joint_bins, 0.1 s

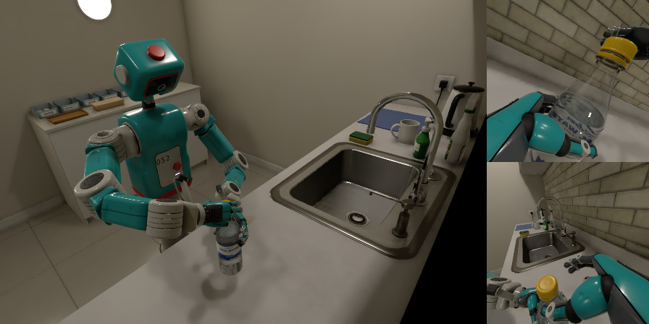R joints 89 33 -74 50 138 -78 -7, 414 -73 231, -53 62 -57, 76 65 0, 49, tips 10 1 82, 16 60 83, 4 60 82, -6 27 44, -14 26 39. L joints 30 23 -52 103 -12 -25 132, 394 -51 117, 29 -95 -14, -96 -30 0, 55, tips 10 2 83, 13 -64 83, 2 -63 84, -9 -63 81, -19 -62 71. Torso joints 435. Camera 800 -386 617, -62 61 -49, 72 69 -6

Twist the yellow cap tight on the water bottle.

128 128 128 128 128 128 128 200 128 128 128 128 128 128 128 128 128 128 128 128 128 128 128 128 128 128 128 128 128 128 162 128 128 128 128 128 128 128 128 128 128 128 128 128 128 128 128
